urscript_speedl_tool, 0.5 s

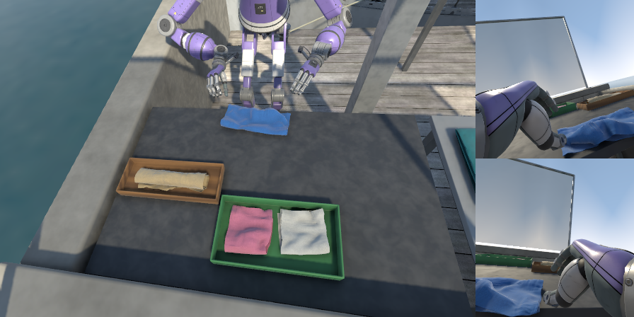R -150 780 828, 22 57 -79, -43 -67 -61, 40, tips 15 19 124, 21 74 125, 4 75 125, -13 75 122. L 153 751 786, -56 63 -54, 12 70 70, 45, tips 15 -17 124, 21 -77 125, 4 -77 125, -13 -77 122. Base. Camera 1647, -9 85 52, 99 11 0

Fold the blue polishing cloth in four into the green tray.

speedl(in_tool([-0.001, -0.004, -0.005, -0.07, 0.15, 0.66]), a=5) # right
rq_move(143) # right
set_thumb([0.000, 0.000, 0.000]) # right
set_index([0.000, 0.002, 0.000]) # right
set_middle([0.000, 0.000, 0.000]) # right
set_ring([0.000, 0.000, 0.000]) # right
speedl(in_tool([0.000, 0.000, 0.000, 0.00, 0.00, 0.00]), a=5) # left
rq_move(137) # left
set_thumb([0.000, 0.000, 0.000]) # left
set_index([0.000, 0.000, 0.000]) # left
set_middle([0.000, 0.000, 0.000]) # left
set_ring([0.000, 0.000, 0.000]) # left
set_base([0.000, 0.000, 0.000])
